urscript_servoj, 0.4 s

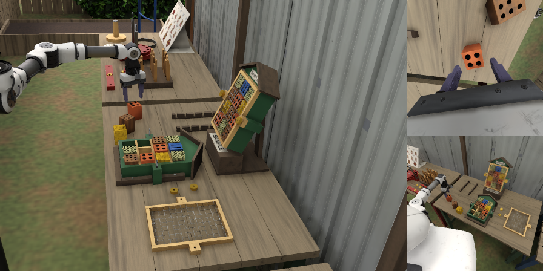R joints -51 94 96 65 84 86 77, 851 207 874, 0 0 -100, -100 0 0, 67. Torso joints 617. Base. Camera 37 -1408 1730, 53 68 -51, 81 -58 6
servoj([-0.8890, 1.6399, 1.6813, 1.1346, 1.4635, 1.5037, 1.3358])
rq_move(99)
set_torso([0.617])
set_base([0.000, 0.000, 0.0000])

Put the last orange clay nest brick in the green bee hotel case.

servoj([-0.8779, 1.6052, 1.7026, 1.1165, 1.4837, 1.4715, 1.3466])
